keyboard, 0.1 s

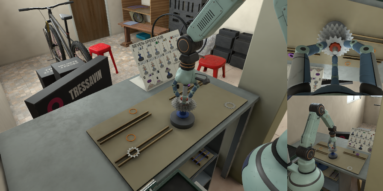R 160 512 698, -1 100 1, -95 -1 -32, 49, tips 0 -32 146, 31 16 146, -27 15 147. Base. Camera 1490, -3 58 81, 100 4 0

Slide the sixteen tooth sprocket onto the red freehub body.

> f1 x15
